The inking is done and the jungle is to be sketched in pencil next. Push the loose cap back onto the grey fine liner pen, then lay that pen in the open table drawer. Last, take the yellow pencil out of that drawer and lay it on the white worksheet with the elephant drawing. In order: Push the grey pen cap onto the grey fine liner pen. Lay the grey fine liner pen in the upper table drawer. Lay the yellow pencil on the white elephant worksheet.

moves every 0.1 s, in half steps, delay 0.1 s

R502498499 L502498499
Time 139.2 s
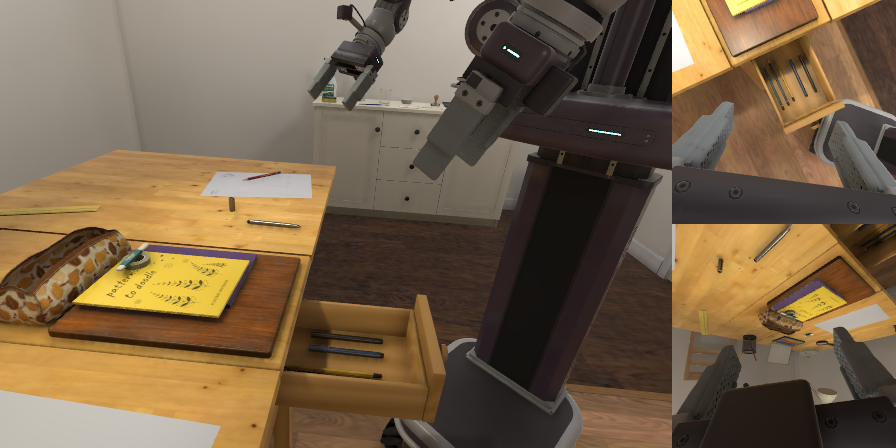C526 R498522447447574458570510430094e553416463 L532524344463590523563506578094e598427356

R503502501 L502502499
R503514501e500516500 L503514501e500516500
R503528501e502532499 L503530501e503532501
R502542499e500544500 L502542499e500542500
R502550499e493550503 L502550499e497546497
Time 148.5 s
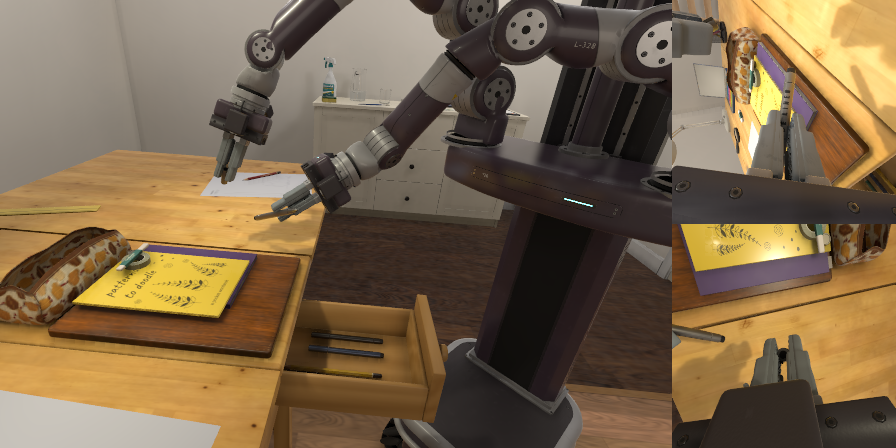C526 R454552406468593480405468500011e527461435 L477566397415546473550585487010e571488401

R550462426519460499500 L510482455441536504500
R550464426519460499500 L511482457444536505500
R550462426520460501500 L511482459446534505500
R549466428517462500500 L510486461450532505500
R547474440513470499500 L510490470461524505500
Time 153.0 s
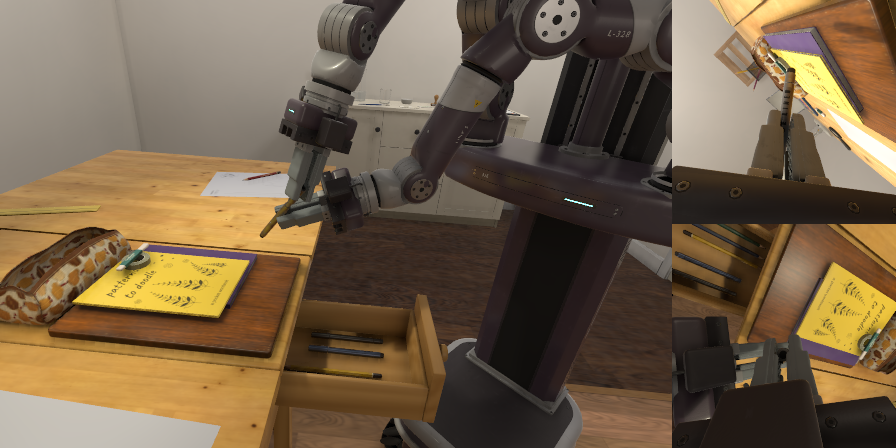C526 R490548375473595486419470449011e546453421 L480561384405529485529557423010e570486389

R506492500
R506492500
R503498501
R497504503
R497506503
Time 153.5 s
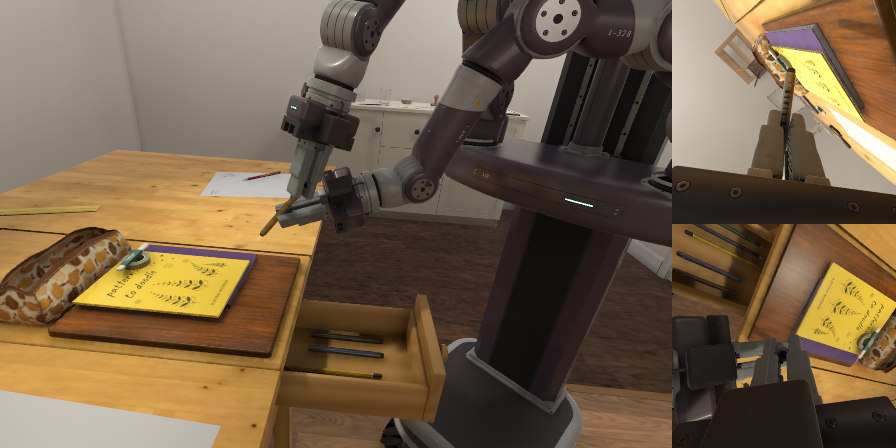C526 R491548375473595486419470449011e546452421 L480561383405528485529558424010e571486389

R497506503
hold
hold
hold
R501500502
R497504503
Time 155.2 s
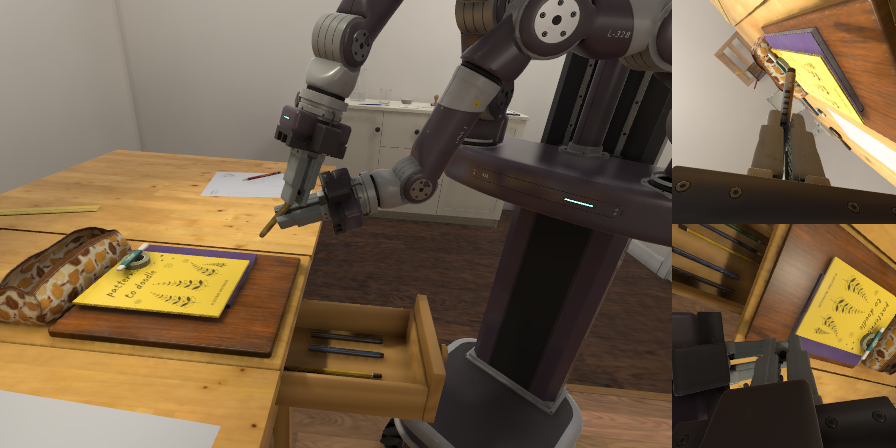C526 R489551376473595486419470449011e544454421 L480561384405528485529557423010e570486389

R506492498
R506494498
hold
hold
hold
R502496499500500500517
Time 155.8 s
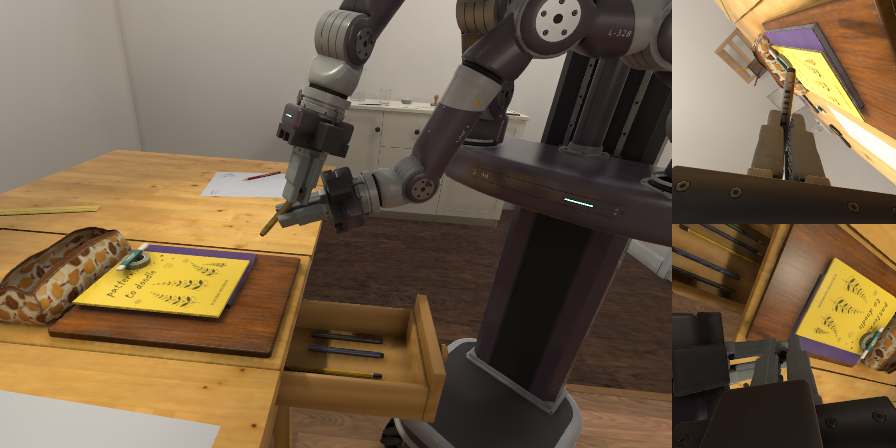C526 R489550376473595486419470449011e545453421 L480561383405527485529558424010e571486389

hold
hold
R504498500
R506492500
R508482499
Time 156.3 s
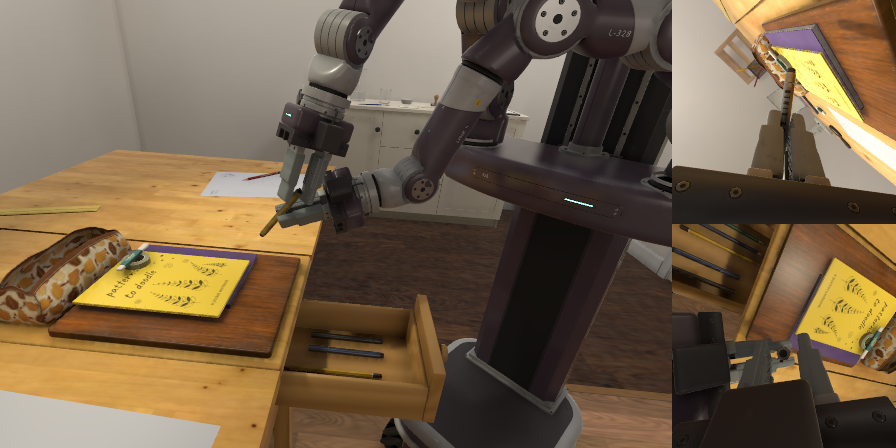C526 R489549376473595486419470449028e545453421 L480561383405528485529558424010e571486389

R513470499500502500500
R518456501498506501500 L504498498502498499500
R515456511496516500500 L509500494510492498500
R504474531491534499500 L514500488523484497500
R491496547485550500500 L520502481535474496500
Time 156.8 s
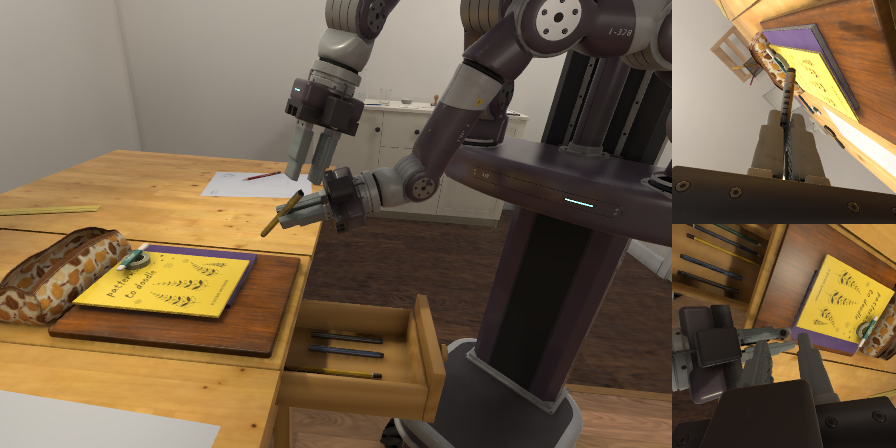C526 R492541379472595486413468461028e550448426 L481561382406530482534563430010e571485389

R480510558482562499500 L525506477545466495500
R479518565480568499500 L529506475549462493500
R478520567480570499500 L531506475551462492500
R477520565480570499500 L531506475551462492500
R477520565480570499500 L531508475551460492500
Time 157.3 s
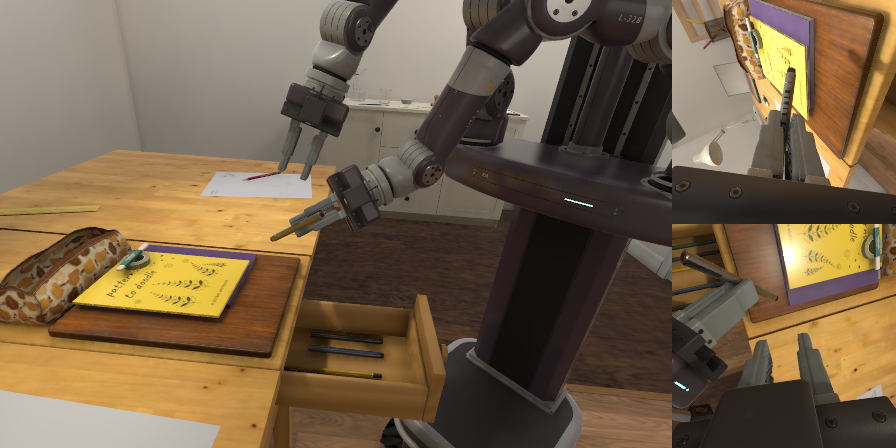C526 R485546396466593488408469524028e549449432 L488563376416546470553582479010e574479389

R477520565483570500500 L531508475551462492500
R478520569482570499500 L531506476553462492500
R478520569480570499500 L532508478553462492500
R478518567481570501500 L532508478551462492500
R478518567483570500500 L530506479551462492500
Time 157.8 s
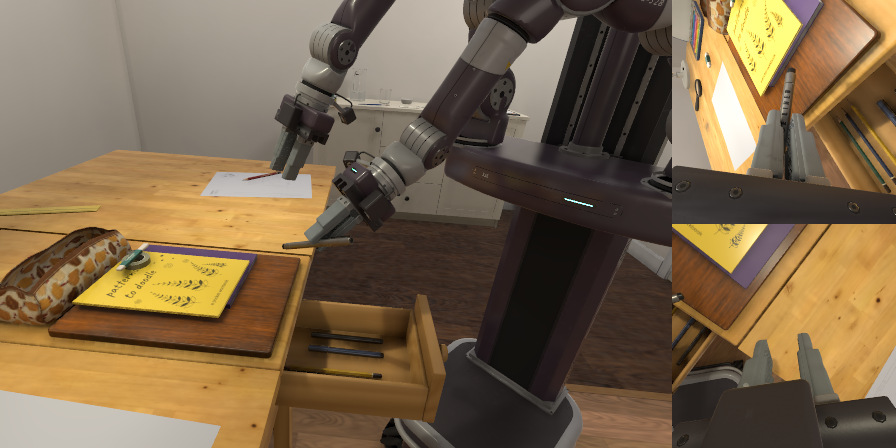C526 R478552413462592494442481580028e545451437 L496566370431566470555575538010e577472385

R480518567483568500500 L531506481551462492500
R480520567481568501500 L529506482551462492500
R481518564483566500500 L531506481551462492500
R483514554485556500500 L532506483551462492500
R489510537489538500500 L530506484551464492500
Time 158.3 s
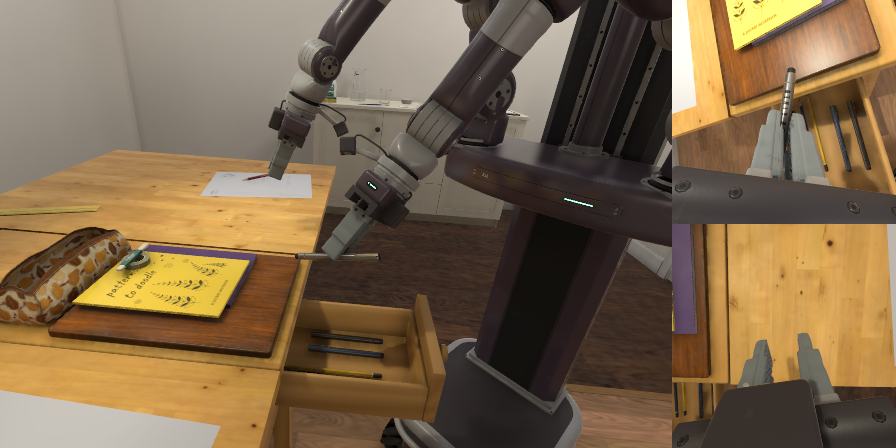C526 R471557430462593501498498600028e540456442 L504568366444581483536542583010e580467378

R496504521496522500500 L530508484551464492500
R499500509 L531508485549464493500
L525518488541470494500
L518530491529478497500
L511538495516488498500
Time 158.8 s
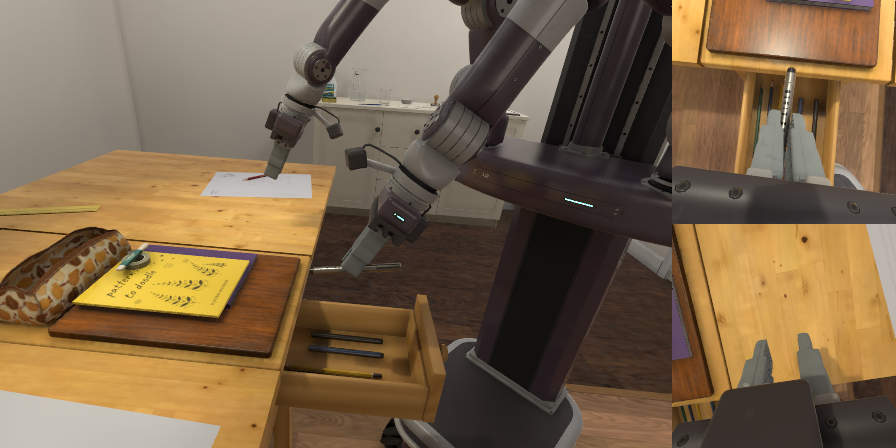C526 R470558433463593503508500600028e539457443 L510572362450587502510503599010e581468369

L507532497506496500500
L504518500
L504506500
L504500500500500500500
L502498499
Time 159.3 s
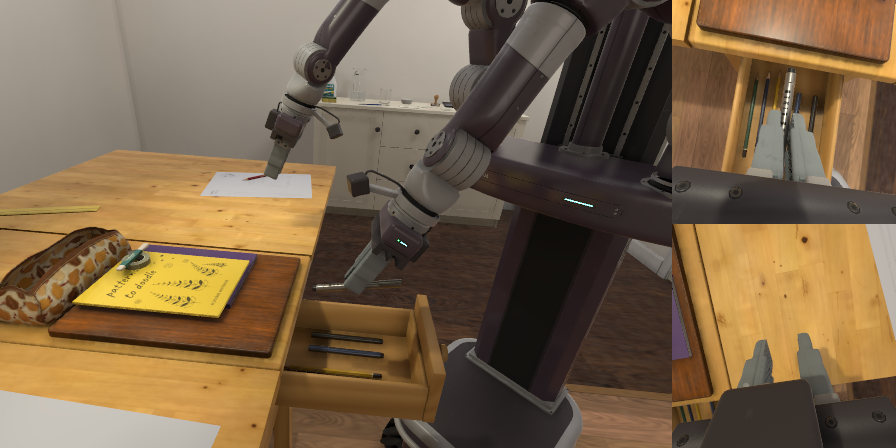C526 R470558433463593503507500600028e539457443 L510577362450587504508500600010e581472368

hold
hold
L502506504
L502516510
L502534514500498500500
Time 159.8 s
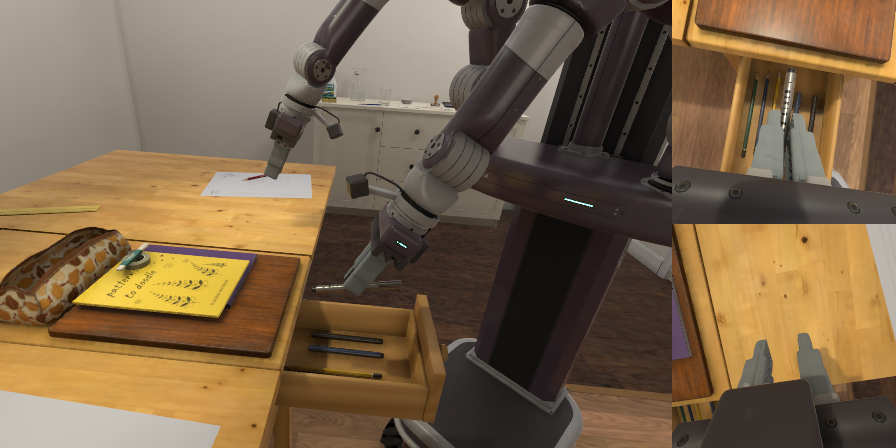C526 R470558433463593503507500600028e539457443 L510579363450587504508500600010e580474369

L502552516
L503566512
L502572506
L503574501
L502574499
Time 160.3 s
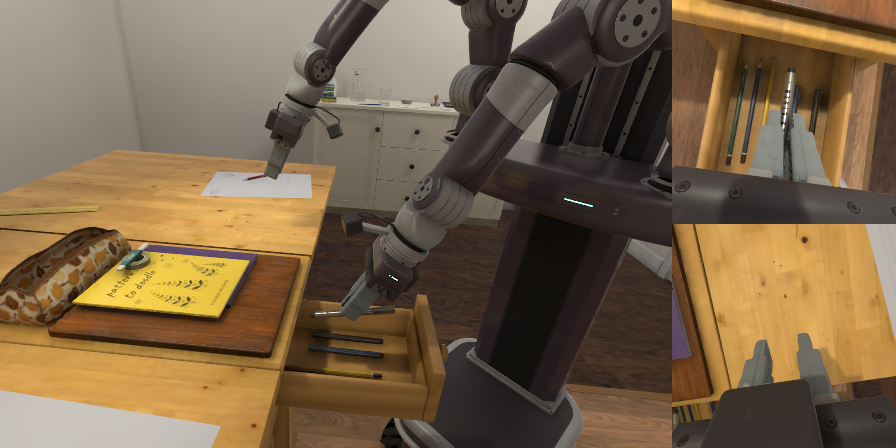C526 R470558433463593503507500600028e539456443 L510597366451587503507500600010e579491370

L502568499
L502558499
L502542499
L502524499
L502510499
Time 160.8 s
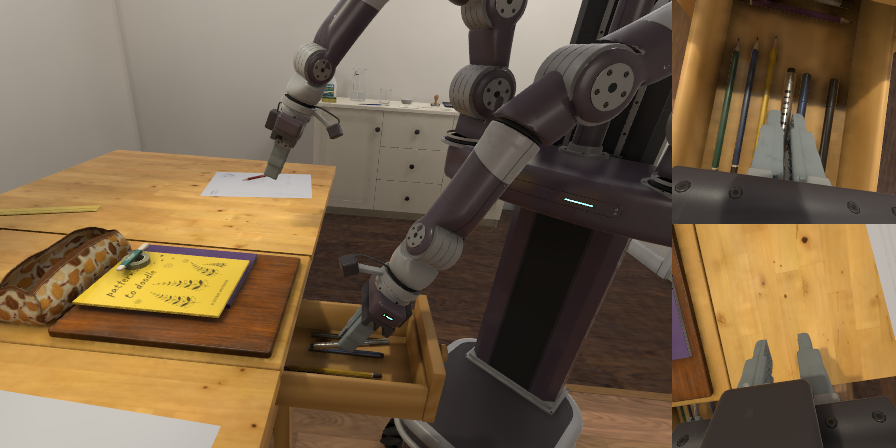C526 R470558433463593503507500600028e539456443 L510611366450587503507500600010e579505370

hold
hold
hold
L502504499
L503512501
L503520501
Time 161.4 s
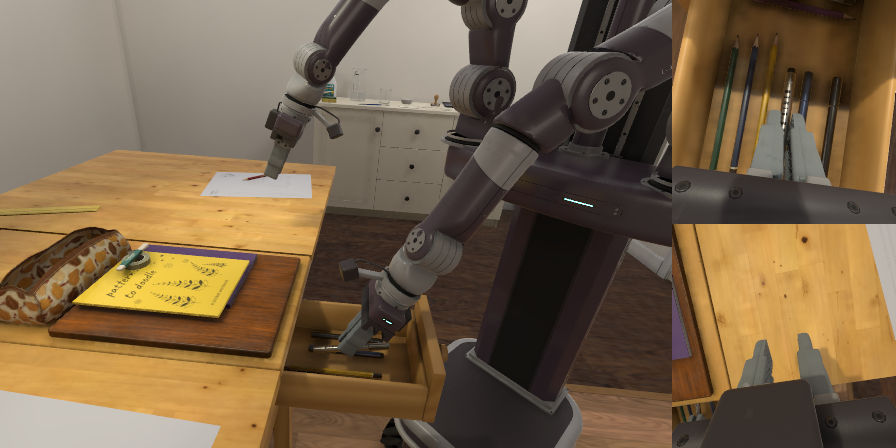C526 R470558433463593503507500600028e539457443 L510613366450587503507500600010e579507370

L504526500
L502524499
L503518501
L503512503
L505512502
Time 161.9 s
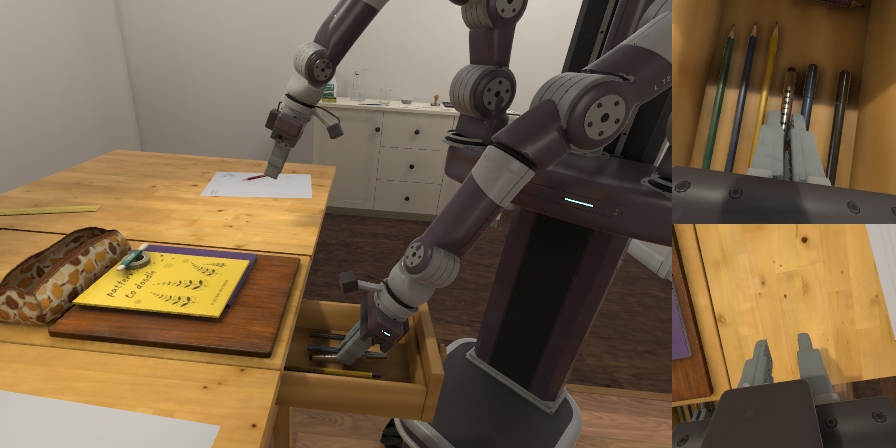C526 R470558433463593503507500600028e539457443 L510618366449586503507500600010e580513371

L505508502501500497500
R502498499
hold
hold
L505506502
L505508502
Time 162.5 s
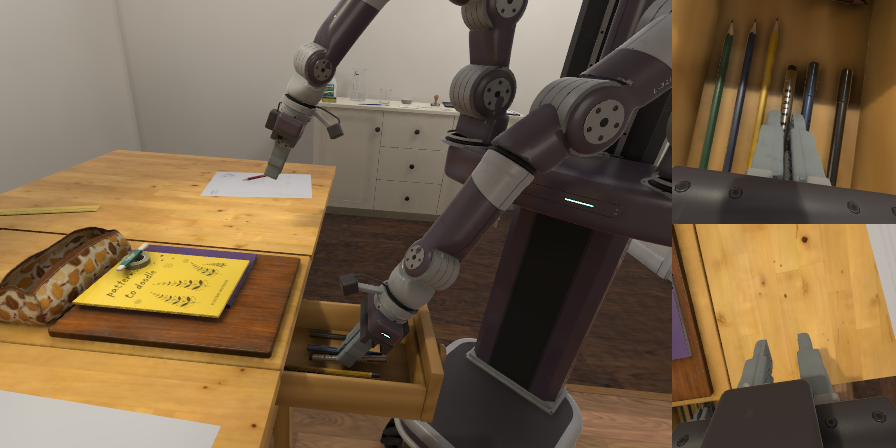C526 R470558433463593503507500600028e539457443 L510619366449586503507500600010e580513371

L505510502
L505510502
hold
hold
L507506501501500497510
L507506501501500497503
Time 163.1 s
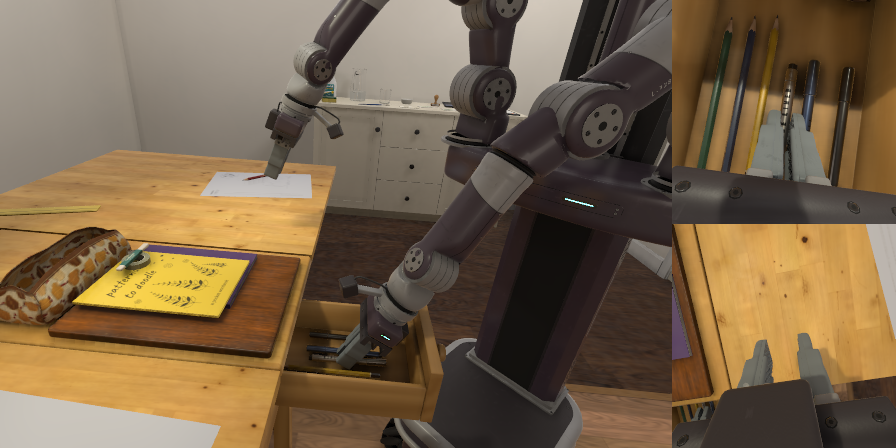C526 R470558433463593503507500600028e539457443 L510620366449586503506500600010e580514371

R502498499501500502485 L505506502
L505498502
L505486502
L503458501
L502432499
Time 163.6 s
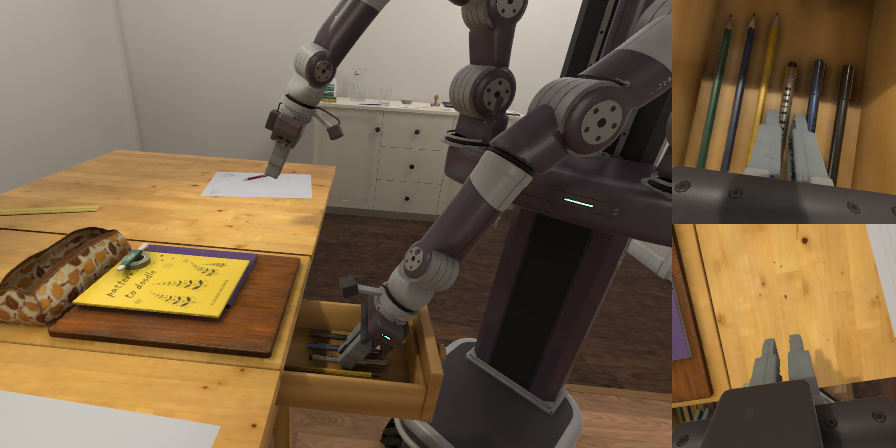C526 R470558432462593503507500600013e539457443 L510618366450587504506500600013e580510371

L502412499
R506498493 L502396499
R515504472 L504388498
R525510451 L508392493499500498540
R537516427 L524404473499500498540
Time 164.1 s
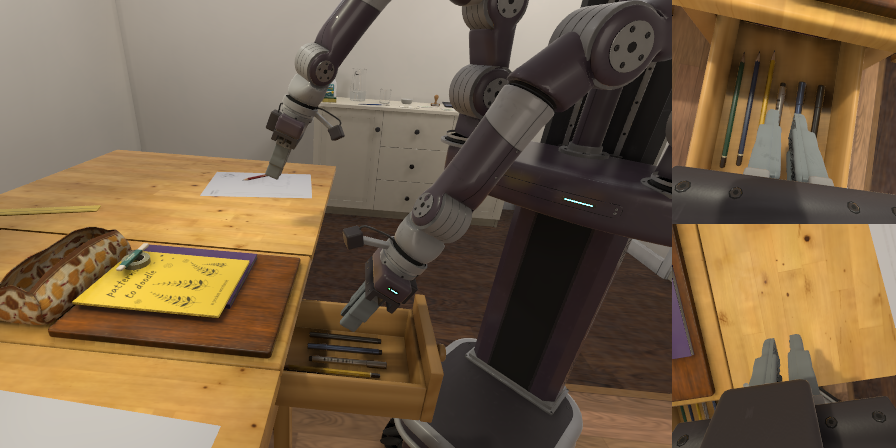C526 R472559429462593503507500600013e541457440 L510593366449586503506500600013e581485371

R545518408 L541418451500500500540
R549522398 L556434430502500499540
R549522398 L568446418501500497540
R549524396498498501500 L572450411499500498540
R549524398 L573452410500500500514
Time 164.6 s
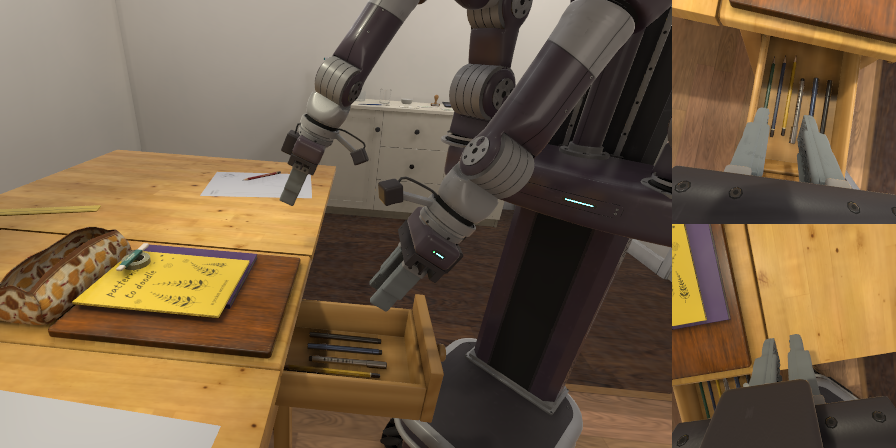C526 R484565404463593503508499600013e546463428 L523574350450586503506500600055e593467361

R549522398 L573450410
R549524398 L573450410
R549524396498500501500 L571452413
R549524396 L565456420
R546526401498498501500 L551466438
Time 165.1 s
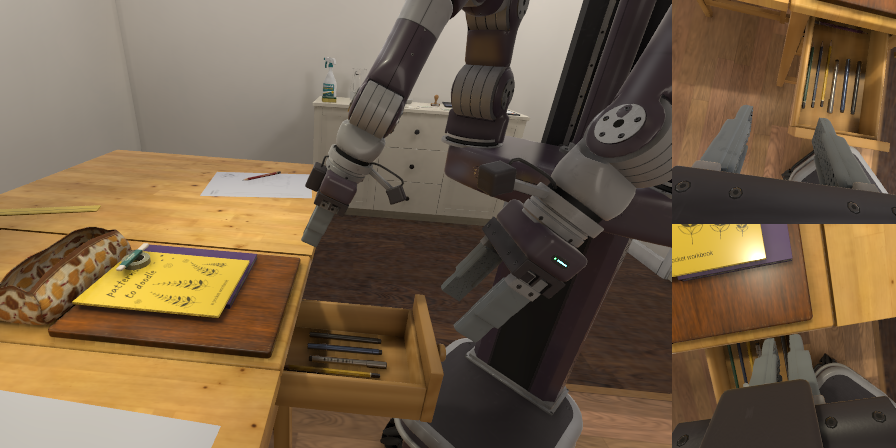C526 R498572378462593503507499600013e550471413 L542561327449586503506500600060e606457351

R542534412 L534478460
R526550437 L517490482
R510566461
R498578484
R490586497
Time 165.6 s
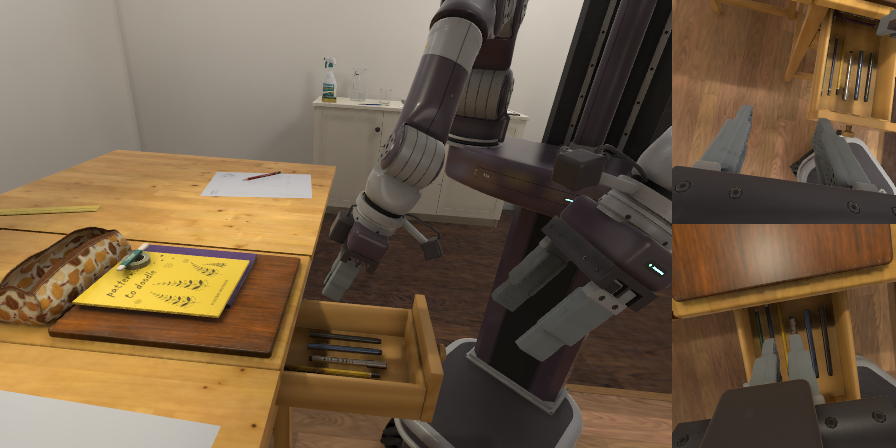C526 R505585360462593503507499600013e550485400 L548557319450586503506500600060e609455349

R486584503
R486578503
R486570503
R487566505
R491548504
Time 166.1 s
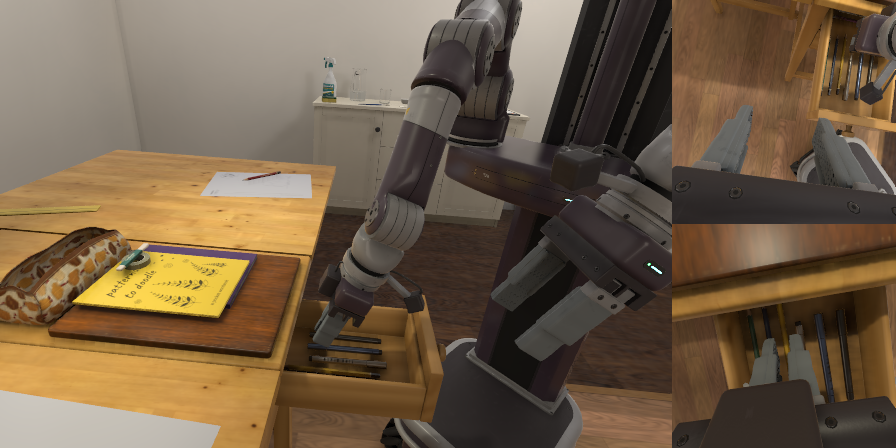C526 R502606360463593503507499600013e545502397 L548557319450586503506500600060e609455349

R494530502
R496514502
hold
hold
hold
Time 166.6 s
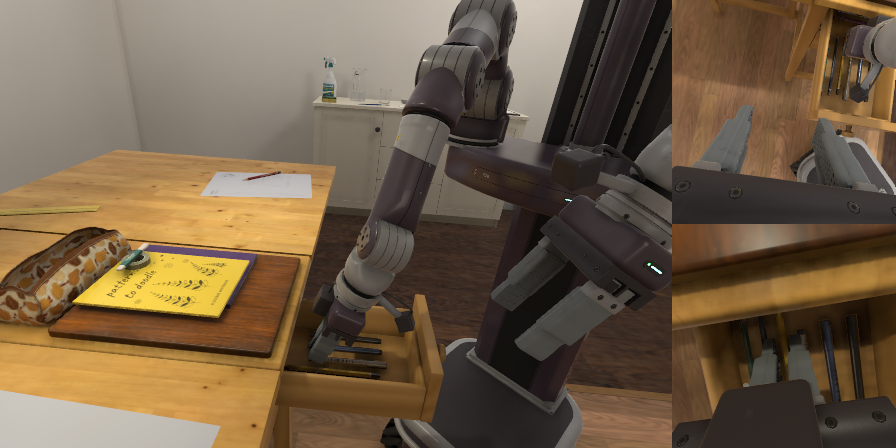C526 R500612360462593503507500600013e544505396 L548557319450586503506500600060e609455349

hold
hold
R501498502
L499498503
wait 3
R501506502
R498514501500502500500
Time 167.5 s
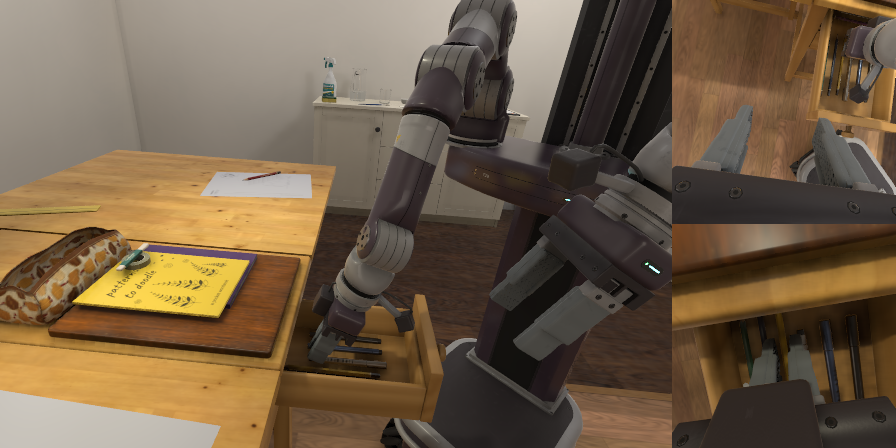C526 R500612360462593502507500600013e544506396 L548557319450586503506500600060e609455349

R497522499500504500500
R499526498
R502526499498502501500
R500520500
R501514502
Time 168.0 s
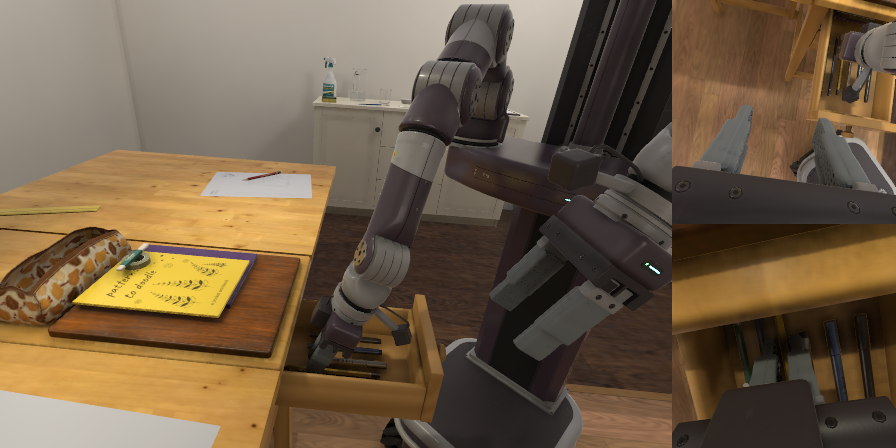C526 R500619359462593503509500600013e544512395 L548557319450586503506500600060e609455349

R500508500
hold
hold
hold
R501502502499500498487
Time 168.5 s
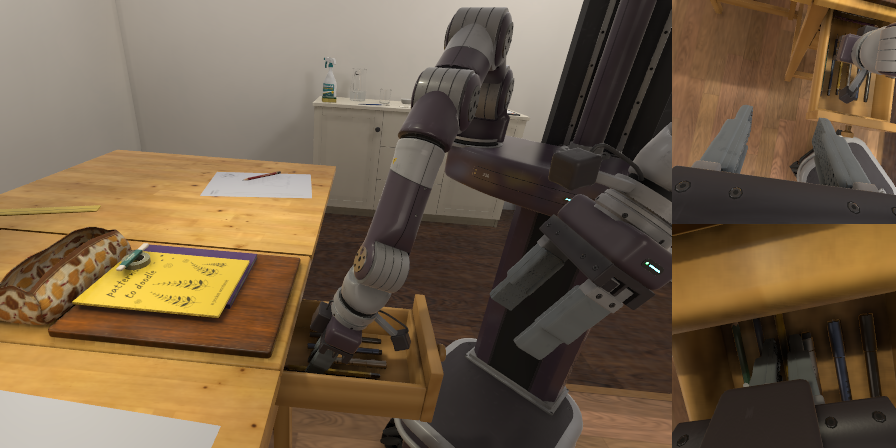C526 R500620359462593503509501600013e543513395 L548557320450586503506500600060e609455349

R501500502
R502498504
hold
hold
hold
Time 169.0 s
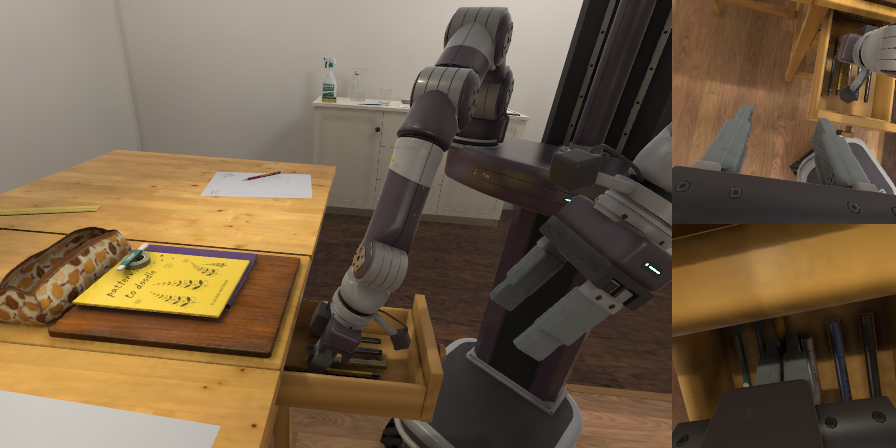C526 R500620359463593503509501600007e543513395 L548557319450586503506500600060e609455349

R503488501
R503476501
R506456500
R513442499
R525438498
R533436497
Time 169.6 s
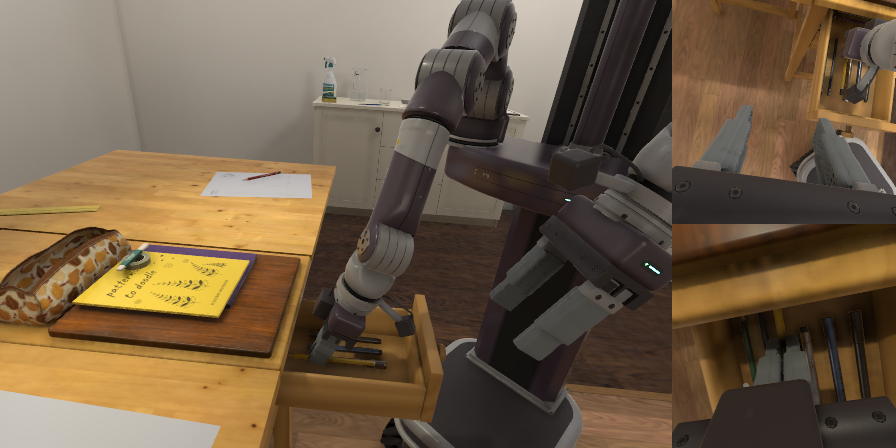C526 R502610359463593502509501600007e546502397 L548557319450586503506500600060e609455349

R535432496
R531428496
R521418498502500499500
R508410503
R498406512
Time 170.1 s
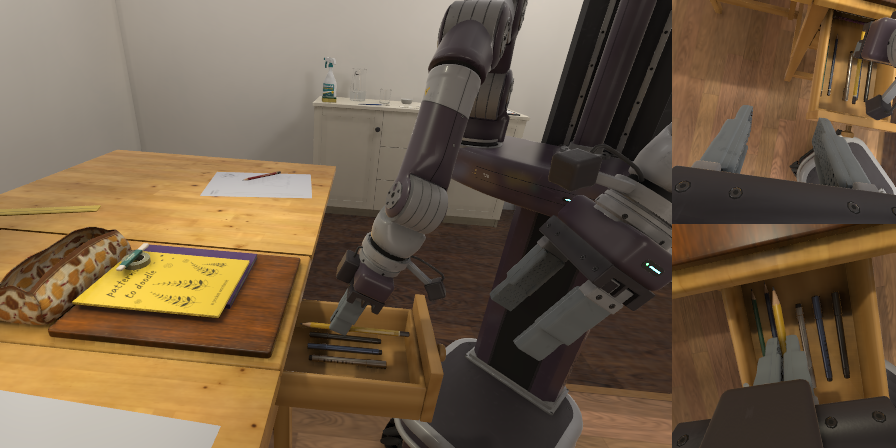C526 R509591359463593502509501600007e552485401 L548557319450586503506500600060e609455349

R492412527
R482422551
R474434575
R465456594
R459476605
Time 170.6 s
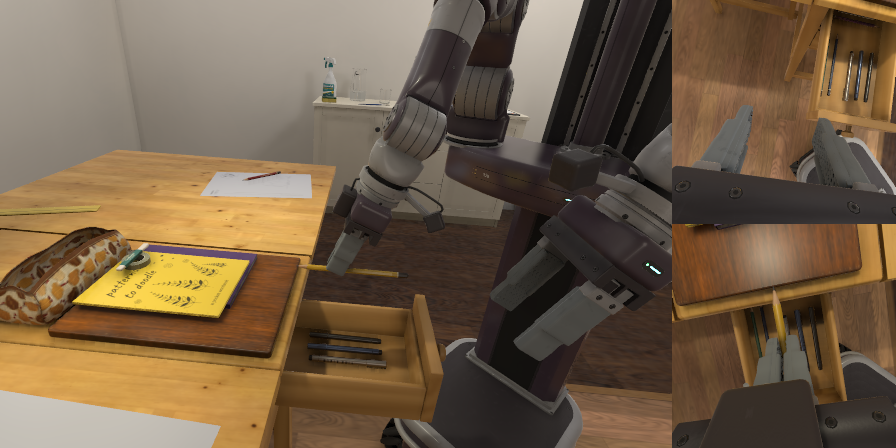C526 R504571371463593502508502600007e552469414 L548557319450586503506500600060e609455349

R455492613502500499500
R454498616
R453500618503498501500
R451502619503498501500
R453502618
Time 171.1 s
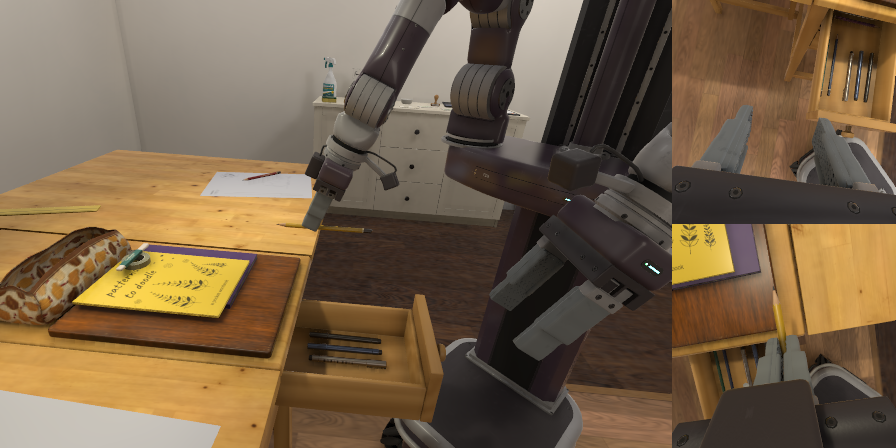C526 R491569400463593501507501600007e547464429 L548557319450586503506500600060e609455349

R453502618502498499500 L503498501
R453500618
R452502616
R452502616
R455502613500498500500
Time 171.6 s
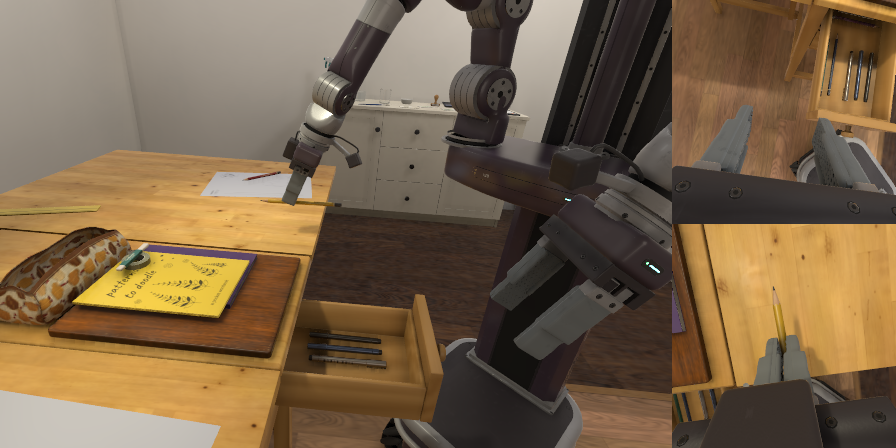C526 R477571430463593501506501600007e537462442 L548557320450586503506500600060e609455349

R464500592
R472500570
R476498557
R477496555
R478496548500498500500
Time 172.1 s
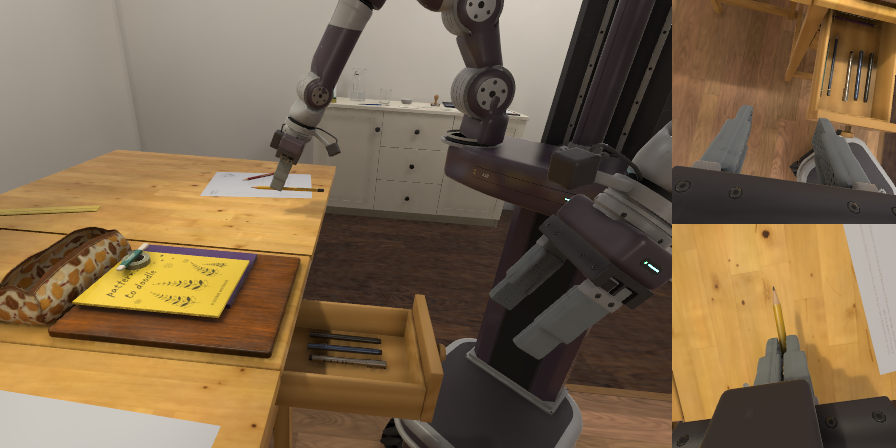C526 R468571451463593501505501600007e525459452 L548557320450586503506500600060e609455349

R485498536
R489498532
R490498530
R490498530
R490500530499498503500
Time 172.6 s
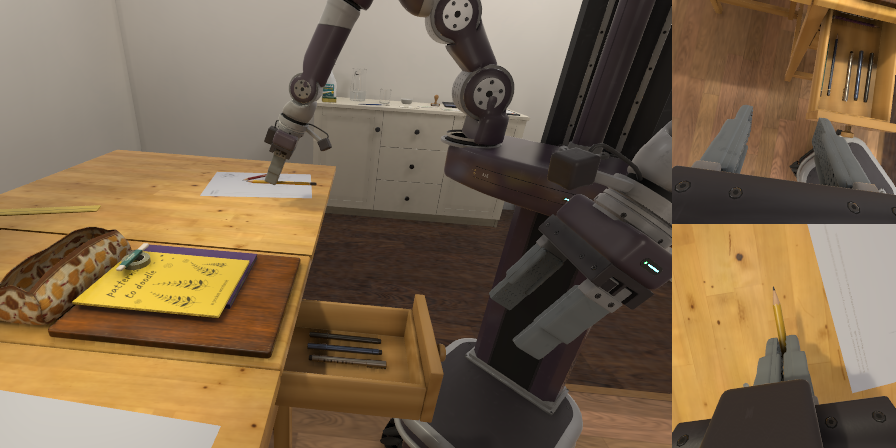C526 R464571460463593502505500600007e522460457 L548557320450586503506500600060e609455349

R490498530
R489498532
R478500558500500500500
R465502590
R460506605500498500500
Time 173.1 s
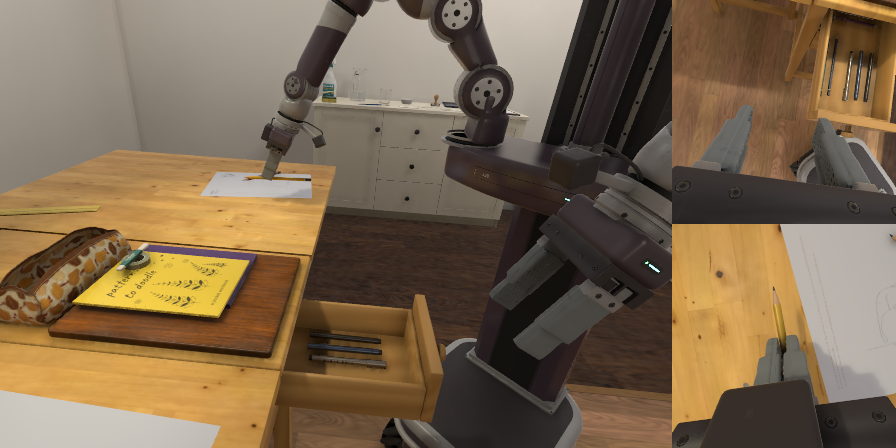C526 R458572472463593501504501600007e521465466 L548557319450586503506500600060e609455349

R463512599
R472526574
R485540543
R495538519
R500526504
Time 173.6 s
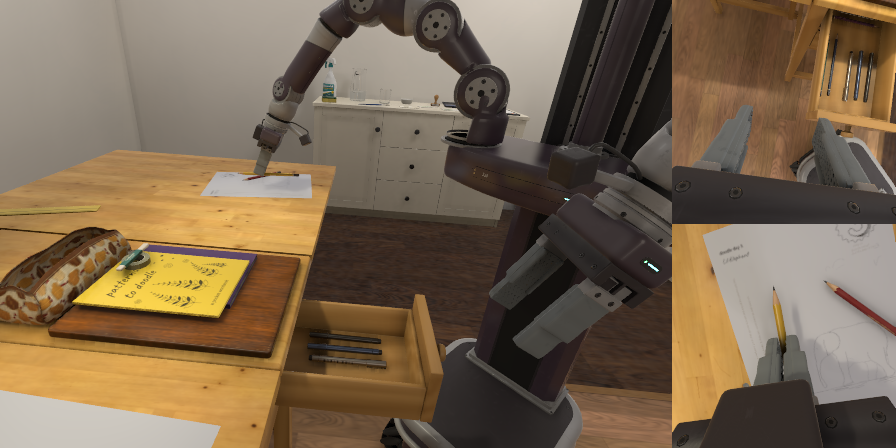C526 R450579491463593500503501600007e516476476 L548557320450586503506500600060e609455349

R502514499
R502504499
hold
hold
hold
